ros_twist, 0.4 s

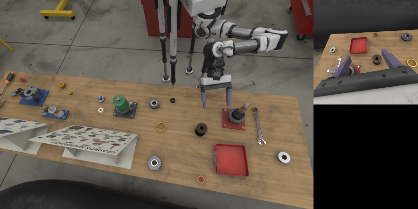R 731 -193 1066, 74 -17 -65, -23 -97 -1, 90. Base. Camera 943 -468 1715, -43 5 -90, 32 94 -10

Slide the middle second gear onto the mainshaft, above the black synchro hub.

twist: {linear: {x: 0.056, y: -0.218, z: -0.060}, angular: {x: 0.01, y: 0.00, z: -0.31}}
gripper: {position: 0.090}
cmd_vel: {linear: {x: 0.000, y: 0.000}, angular: {z: 0.000}}
